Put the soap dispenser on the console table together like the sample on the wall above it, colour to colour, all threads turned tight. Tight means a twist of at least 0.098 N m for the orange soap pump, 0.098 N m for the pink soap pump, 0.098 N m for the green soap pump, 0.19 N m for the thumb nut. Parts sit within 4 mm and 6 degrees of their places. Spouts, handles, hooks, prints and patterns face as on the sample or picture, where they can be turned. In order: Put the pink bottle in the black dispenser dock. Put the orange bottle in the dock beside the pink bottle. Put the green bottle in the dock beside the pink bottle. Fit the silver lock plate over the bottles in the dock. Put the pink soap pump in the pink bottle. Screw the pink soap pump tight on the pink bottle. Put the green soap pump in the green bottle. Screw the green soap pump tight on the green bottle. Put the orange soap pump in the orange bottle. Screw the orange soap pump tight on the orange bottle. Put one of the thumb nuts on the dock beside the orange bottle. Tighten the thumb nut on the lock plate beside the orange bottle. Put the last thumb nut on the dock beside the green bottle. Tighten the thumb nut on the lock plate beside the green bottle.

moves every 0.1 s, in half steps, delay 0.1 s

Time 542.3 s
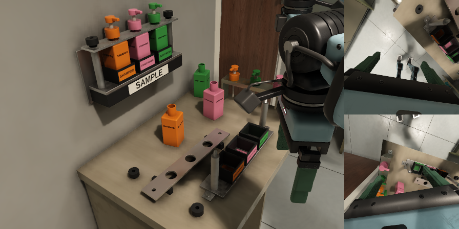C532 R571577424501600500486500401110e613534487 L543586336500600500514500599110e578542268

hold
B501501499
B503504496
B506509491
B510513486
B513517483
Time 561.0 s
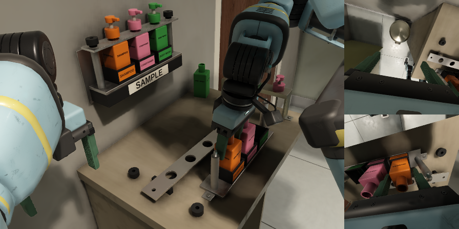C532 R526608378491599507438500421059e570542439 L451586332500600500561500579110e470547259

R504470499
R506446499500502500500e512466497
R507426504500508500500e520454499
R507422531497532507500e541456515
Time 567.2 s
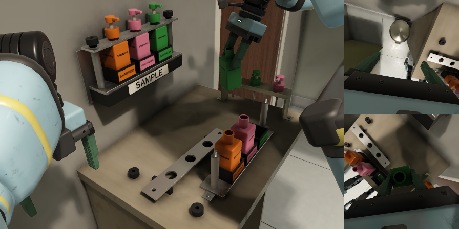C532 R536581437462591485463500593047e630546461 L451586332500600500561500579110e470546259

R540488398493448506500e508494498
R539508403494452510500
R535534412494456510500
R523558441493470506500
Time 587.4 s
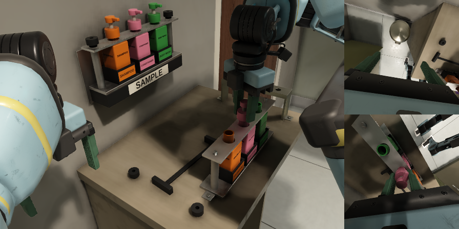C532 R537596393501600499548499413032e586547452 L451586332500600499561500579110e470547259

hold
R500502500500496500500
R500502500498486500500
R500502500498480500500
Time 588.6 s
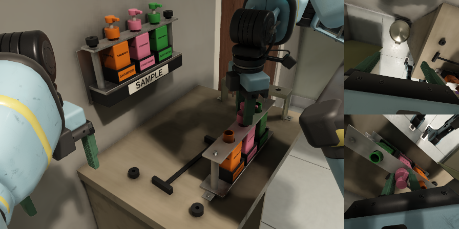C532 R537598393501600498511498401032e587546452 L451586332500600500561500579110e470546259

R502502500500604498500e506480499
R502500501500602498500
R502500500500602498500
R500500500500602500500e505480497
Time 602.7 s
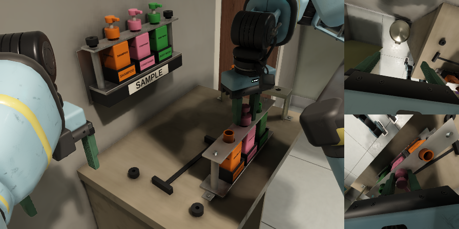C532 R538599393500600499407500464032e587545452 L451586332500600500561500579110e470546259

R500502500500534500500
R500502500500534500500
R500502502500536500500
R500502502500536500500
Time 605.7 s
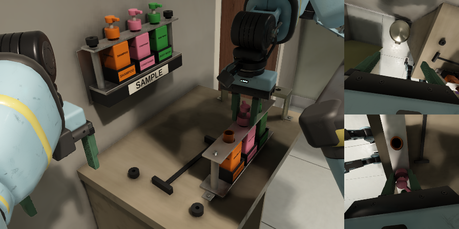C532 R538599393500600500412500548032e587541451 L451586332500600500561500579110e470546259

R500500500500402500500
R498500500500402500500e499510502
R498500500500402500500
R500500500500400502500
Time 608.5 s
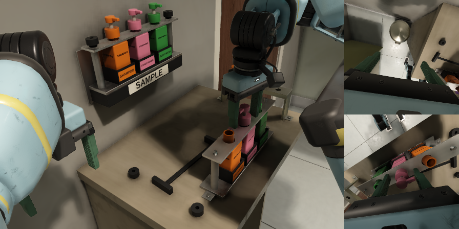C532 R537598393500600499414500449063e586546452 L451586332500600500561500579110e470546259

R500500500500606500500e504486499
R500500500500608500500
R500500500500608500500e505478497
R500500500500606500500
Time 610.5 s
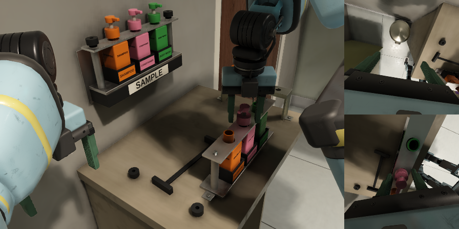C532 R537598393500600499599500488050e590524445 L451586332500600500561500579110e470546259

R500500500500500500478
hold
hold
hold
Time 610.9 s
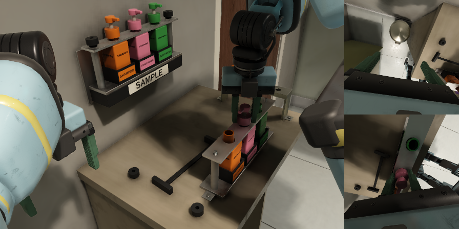C532 R537598392500600499599500488033e590524445 L451586332500600500561500579110e470546259

R500500500500492500500
R500500500500456500494e499506502
R500500500500418500500
R500500500500400500500
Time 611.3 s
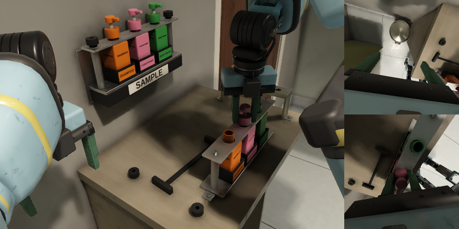C532 R538598393500600499599500511032e590524445 L451586332500600500561500579110e470546259

R500500500500398500500
R500500500500396500500e498520509
R500500500500396500500
R500500500500398500500
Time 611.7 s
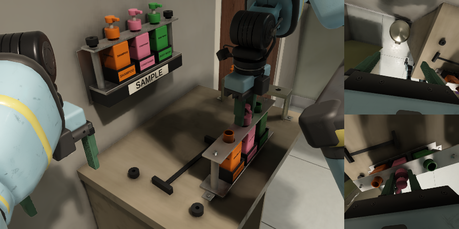C532 R538598393501600499563500578032e589530448 L451586332500600499561500579110e470546259

R500500500500396500500
R500500500500396500500e497518507
R500498500500396500500
R500498500500396500500
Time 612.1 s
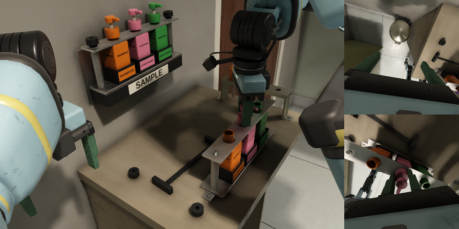C532 R538598393501600500490501600032e589535449 L451586332500600500561500579110e470546259

R500500500500396500500e497518505
R500500500500396500500
R500500500500396500500
R500500500500396500500e497516503
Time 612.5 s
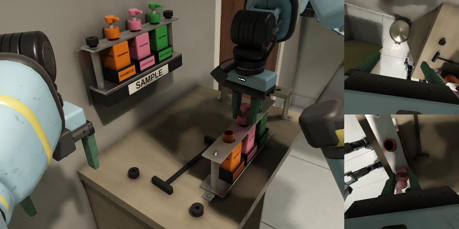C532 R538598393500600499423501563032e588539450 L451586332500600500561500579110e470546259

R500500500500396500500
R500498500500396500500
R500498500500396500500e497518503
R500500500500396500500
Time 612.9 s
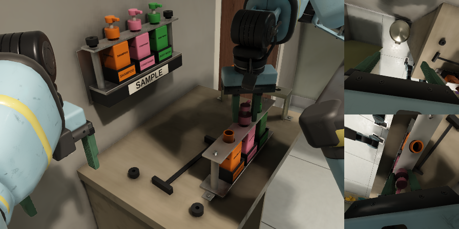C532 R538598393500600499400500490032e587543451 L451586332500600500561500579110e470546259

R500500500500396500500e496510499
R498500500500396500500
R498498500500404500500
R500500500500440500500
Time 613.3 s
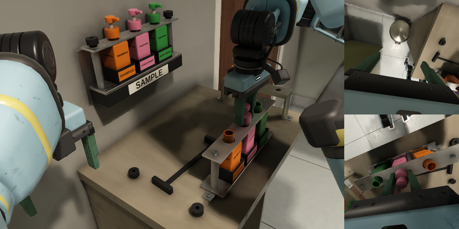C532 R537598393501600499436500423032e586546452 L451586332500600500561500579110e470546259

R500500500500478500500
hold
hold
R500500500500500502531
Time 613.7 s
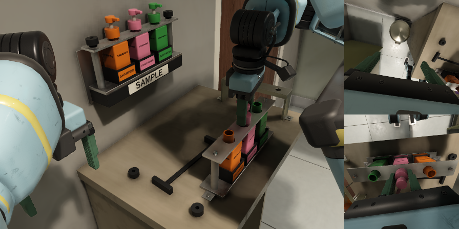C532 R537598393501600499451500413032e586548452 L451586332500600500561500579110e470546259

hold
hold
hold
hold
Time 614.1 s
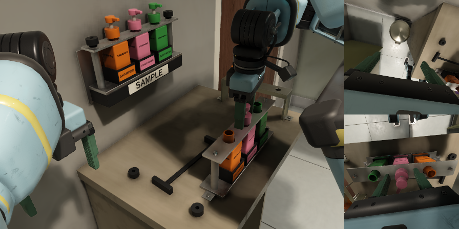C532 R537598393500600499451499413063e586548452 L451586332500600500561500579110e470546259

hold
R500500500500508500500
R500500500500542498500
R500500500500578498500e501486498
R500500500500596500500
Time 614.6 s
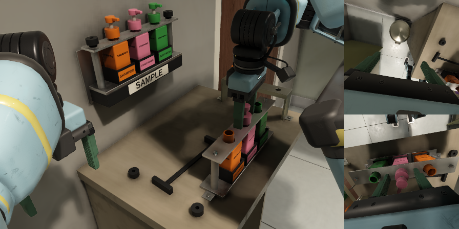C532 R538598393500600499439500420063e586548452 L451586332500600500561500579110e470546259

R500500500500600500500e503482497
R500500500500600500500
R500500500500600500500
R502500500500600500500e503478495
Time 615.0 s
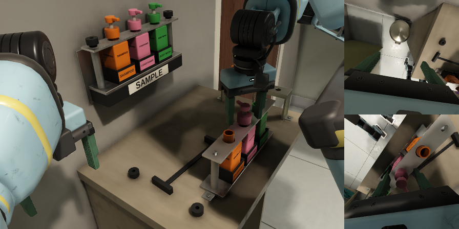C532 R537598393501600499402500482063e587544451 L451586332500600500561500579110e470546259

R502500500500600500500
R500500500500600500500
R500502500500600500500e503482495
R500500500500600500500
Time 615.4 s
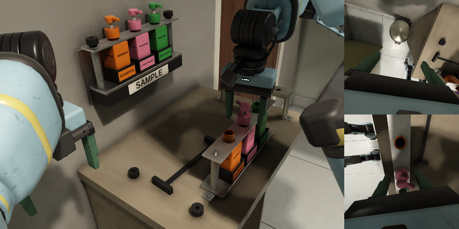C532 R538598393501600499416501555063e588540451 L451586332500600500561500579110e470546259

R500498500500600500500
R500498500500600500500e503478493
R500500500500600500500
R500500500500600500500
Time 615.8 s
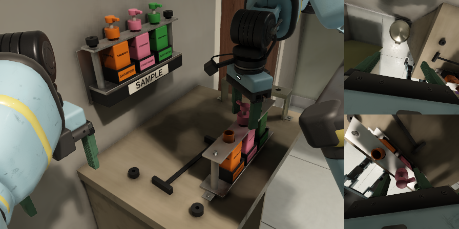C532 R538598393501600499476501597063e588536450 L451586332500600500561500579110e470546259

R500502500500600500487e504478493
R500500500500600500500
R500498500500592500500
R500500500500558500500
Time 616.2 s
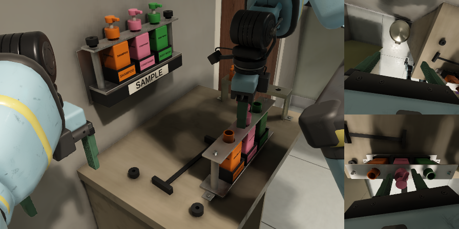C532 R538598393501600499550500587050e589531448 L451586332500600499561500579110e470546259

hold
R500500500
R500498500500500500478
hold
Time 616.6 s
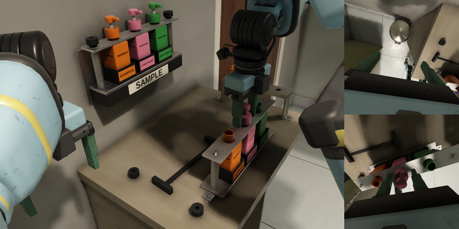C532 R538598393501600499570500571050e589530448 L451586332500600500561500579110e470546259

R500500500
hold
R500500500500492500500
R500500500500456500495
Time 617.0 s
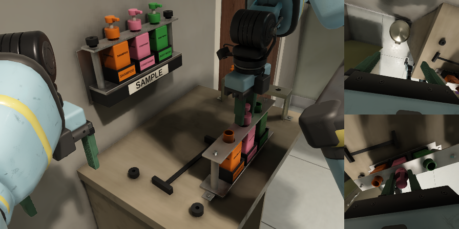C532 R538598393501600499570500571032e590530448 L451586332500600500561500579110e470546259

R500498500500420500500e497514505
R500498500500404500500
R500498500500400500500
R500500500500398500500e497518507
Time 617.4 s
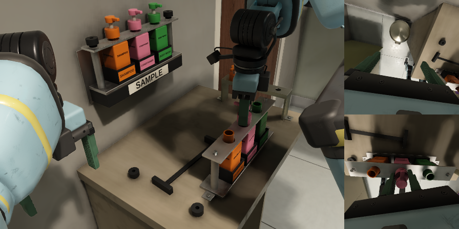C532 R538597393501600500528500596032e589533449 L451586332500600500561500579110e470546259

R500500500498400500500
R500500500500400500500
R500500500500398500500e497518505
R500500498500398500500
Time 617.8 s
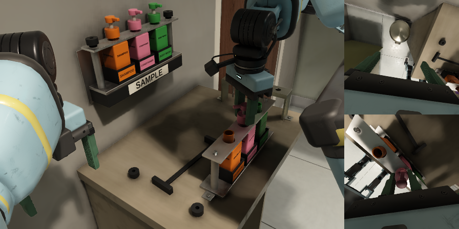C532 R538597393501600500453501589032e588537450 L451586332500600500561500579110e470546259

R500498500500400500500
R500500500500400500500e497516503
R500500500500400500500
R500498500500398500500
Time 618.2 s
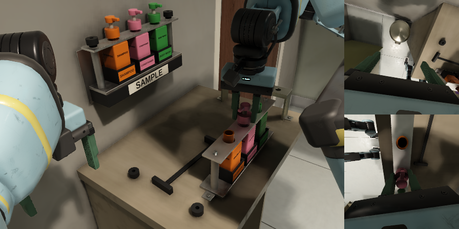C532 R538597393500600500405500532032e587541451 L451586332500600500561500579110e470546259

R500498500500400498500e497516503
R500500500500400498500
R500500500500400500500
R500500500500398500500e496512499
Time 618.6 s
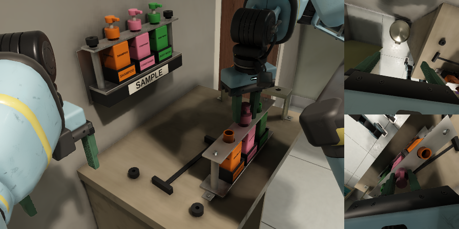C532 R538597393500600499409500458032e587545452 L451586332500600500561500579110e470546259

R500498500500400500500
R500498498500398500500
R500500500500398500500e496510499
R500500500500400500500
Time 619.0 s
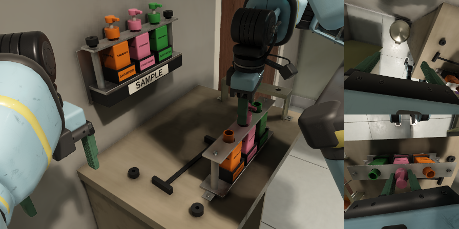C532 R538597393500600499464499407032e586549452 L451586332500600500561500579110e470546259

R500500500500400500500
R500500500500398500500
R500498500500406500500
R500492498500442500500
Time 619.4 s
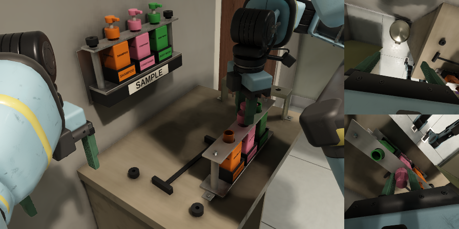C532 R538597393501600499539499408032e585552452 L451586332500600500561500579110e470546259

R500488498500486500500e500486498
R500492500500536500500
R500498502500576500500
R500500500500594500500
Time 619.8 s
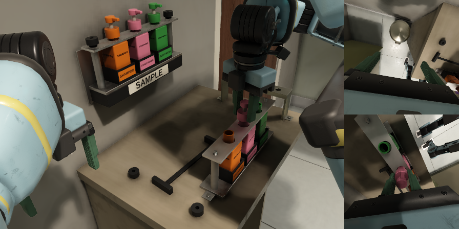C532 R537595392501600499551499414032e585551452 L451586332500600500561500579110e470546259

R500500500500596500500e504484499
R500500500500594500500
R500500500500596500500
R500498500500596500500e504484499
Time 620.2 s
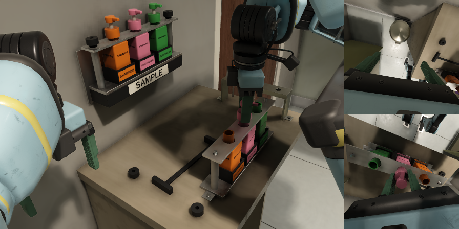C532 R537595393500600499482499402032e586548452 L451586332500600500561500579110e470546259

R500498500500594500500
R500500502500596500500e506480499
R500500500500596500500
R500500500500596500500
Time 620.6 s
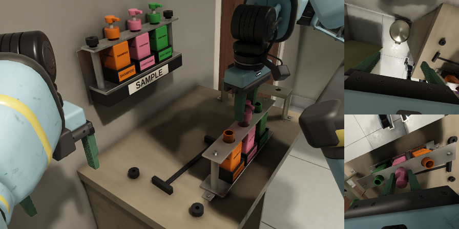C532 R537595393500600500422500438032e587544451 L451586332500600500561500579110e470546259

R500500500500596500500e503484497
R500500500500596500500
R500500500498588500500e505482497
R500500500500554500500
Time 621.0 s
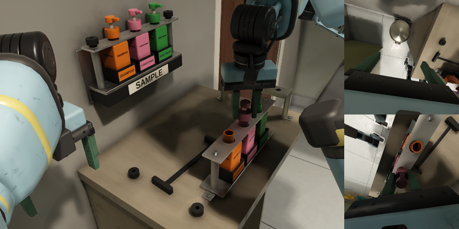C532 R537595393501600500400501506032e587541451 L451586332500600499561500579110e470546259

R502500500500520500500
hold
hold
R500502502
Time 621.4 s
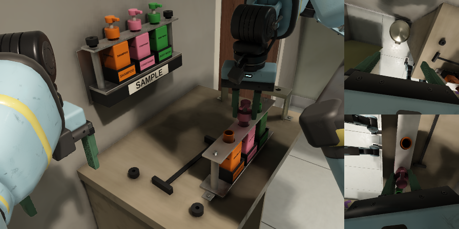C532 R538595393501600499405501530032e588539451 L451586332500600500561500579110e470546259

R500506502
R500508502
R500508500
R500508500
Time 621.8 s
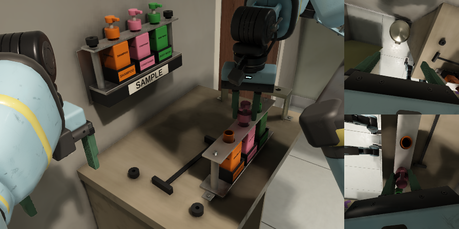C532 R538597393501600499405501530032e588540451 L451586332500600500561500579110e470546259

R500506500500498500500
hold
R498504500500496500500
R498504500500488500500
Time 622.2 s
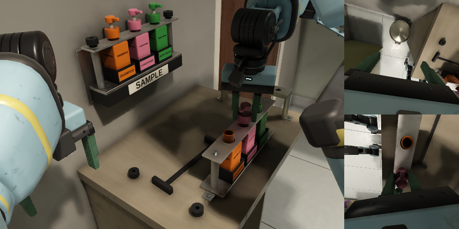C532 R538597393500600499404501529032e588540451 L451586332500600500561500579110e470546259

R500504500500482500500
R500504500500486500500
hold
hold
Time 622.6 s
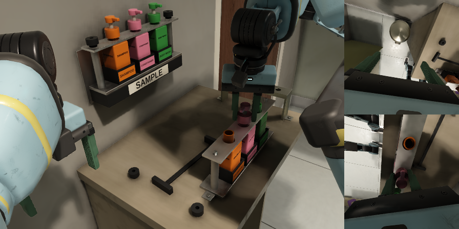C532 R538597393500600499402500522032e588541451 L451586332500600500561500579110e470546259

R500504500500540500500
R500502500500586500500e503484497
R500502500500606500500
R500502500500610500500e503478493
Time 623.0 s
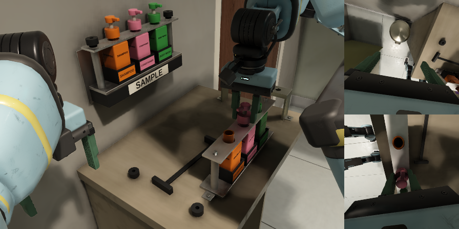C532 R538597393500600499419501559032e588540451 L451586332500600500561500579110e470546259

R500502500500610500500
R500502500500610500500e502476491
R500502500500608500500
R500502498500608500500
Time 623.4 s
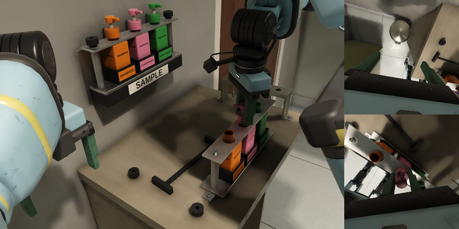C532 R538597393500600500489500599032e589535449 L451586332500600500561500579110e470546259

R500502498500610500500e502474489
R498502500500604500500
R498500500500564500500
R498500500500522500531
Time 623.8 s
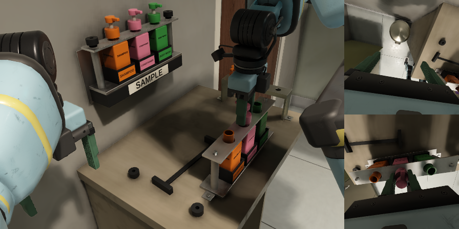C532 R538597392501600500560500580032e589530448 L451586332500600500561500579110e470546259

hold
hold
hold
R502500500500492500500
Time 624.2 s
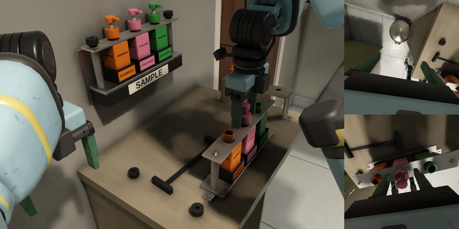C532 R537598392501600500564500577063e589529447 L451586332500600500561500579110e470546259

R500500502500454500500
R500500502500412500500e500518508
R500500500500394500500
R500500500500390500500
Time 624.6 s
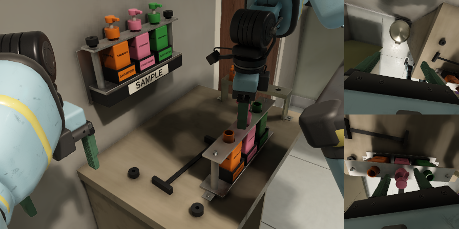C532 R538598393501600500524500597063e589531448 L451586332500600499561500579110e470546259

R500500500500390500500e498522509
R500500500500390500500
R500500500500390500500e497518505
R500502500500392500500
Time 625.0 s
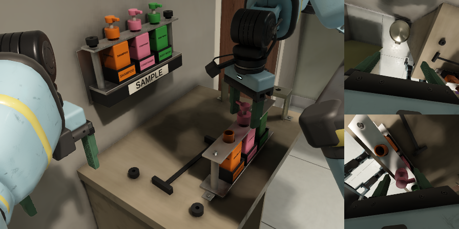C532 R538597393500600500445501583063e588537450 L451586332500600500561500579110e470546259

R500500500500390500500
R500500500500390500500e497520505
R498500500500390500500
R500500500500390500500e497518503
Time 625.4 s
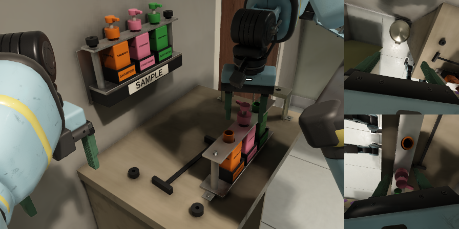C532 R537598393500600499401500516063e588541451 L451586332500600500561500579110e470546259

R500500500500390500500
R500500500500390500488e497518503
R500500500500390500500
R500500500500398500500e499512502
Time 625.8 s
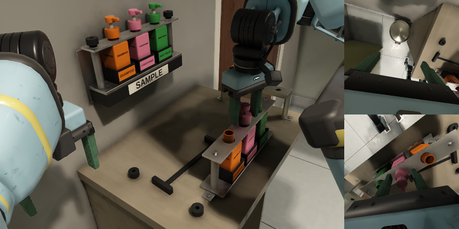C532 R537597393500600499422500438051e587545452 L451586332500600500561500579110e470546259

R500500500500438500500
R500500500500478500500
hold
R500500500500500500478
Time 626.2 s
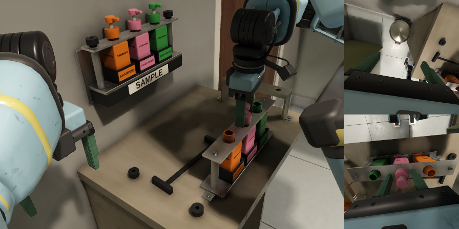C532 R537597393500600499451499413051e587547452 L451586332500600500561500579110e470546259

hold
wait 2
R500500500500500500494
hold
R500500500500508500500
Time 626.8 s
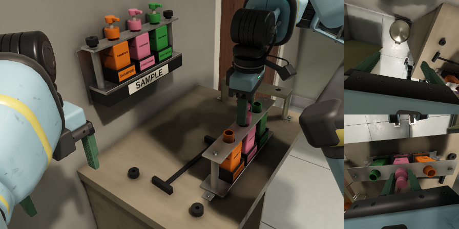C532 R537598393500600499451499413032e587547452 L451586332500600500561500579110e470546259

R500500500500544500500
R500502500500582500500
R500502500500598500500e503480497
R500502500500602500500
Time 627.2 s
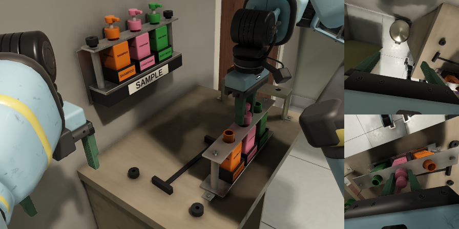C532 R537598393500600499426500433032e587546452 L451586332500600500561500579110e470546259

R500502500500602500500
R500502500500602500500e503482497
R500502500500602500500
R500502500500604500500
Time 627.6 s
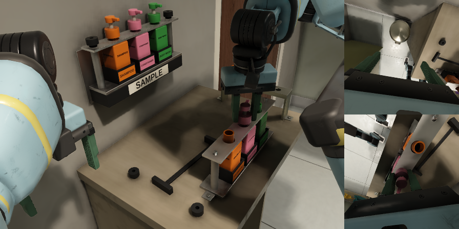C532 R538598393500600499400500503032e587542451 L451586332500600500561500579110e470546259

R500502500500604500500e503482495
R498502500500604500500
R498502500500602500500
R498502500500602500500e503480495
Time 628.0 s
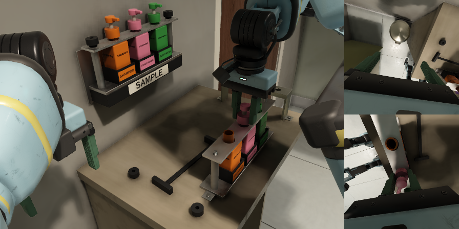C532 R538598393501600499431501573032e588538450 L451586332500600499561500579110e470546259

R498502500500604500500
R498502500500604500500
R498502500500602500500e504474491
R498502500500602500500
